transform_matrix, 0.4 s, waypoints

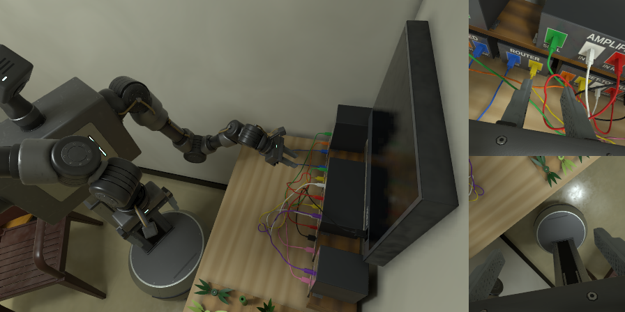R 455 40 468, 0 0 -100, 1 -100 0, 110. L 523 558 204, 66 40 -64, 52 -85 1, 36. Base. Camera 835 33 1084, -47 37 -80, 74 66 -13
right matrix: 1.000 0.005 0.000 0.455 0.005 -1.000 -0.001 0.040 0.000 0.001 -1.000 0.468; gripper: 0.110
left matrix: 0.543 0.524 0.656 0.523 0.339 -0.851 0.400 0.558 0.769 0.005 -0.640 0.204; gripper: 0.036
base: 0.000 0.000 0.000

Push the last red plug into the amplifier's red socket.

right matrix: 1.000 0.005 0.001 0.455 0.005 -1.000 -0.002 0.040 0.001 0.002 -1.000 0.468
left matrix: 0.498 0.628 0.598 0.467 0.404 -0.778 0.481 0.635 0.767 0.002 -0.641 0.199
